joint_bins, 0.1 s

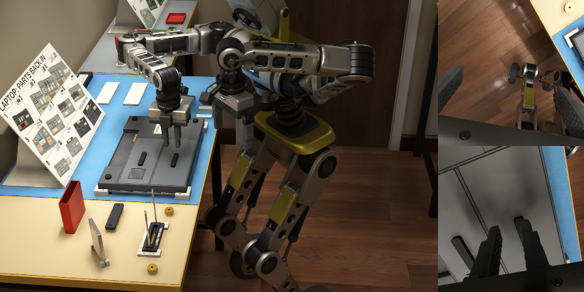R joints 94 18 -86 103 -86 94 44, 380 -7 84, 0 0 -100, -67 74 0, 24. L joints -20 130 41 99 129 -97 33, 381 303 270, 0 0 -100, 0 -100 0, 110. Torso joints 346. Base. Camera 1093 1319 1054, -46 -70 -55, -82 57 -3

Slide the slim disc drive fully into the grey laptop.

128 145 130 146 131 128 149 62 128 128 128 128 128 128 128 255 128 128 128 128
